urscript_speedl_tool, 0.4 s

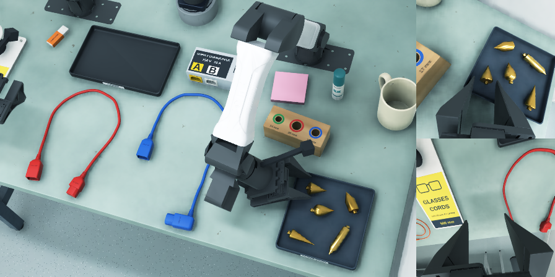R -601 1155 729, -2 100 2, 95 3 -32, 75. L 41 1245 508, 59 81 -5, -7 -1 -100, 44. Camera 1271, -12 89 45, 99 13 0

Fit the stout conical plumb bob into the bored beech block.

speedl(in_tool([0.000, 0.000, 0.000, 0.00, 0.00, 0.00]), a=5) # right
rq_move(0) # right
speedl(in_tool([-0.002, 0.000, 0.001, 0.00, 0.01, 0.01]), a=5) # left
rq_move(201) # left
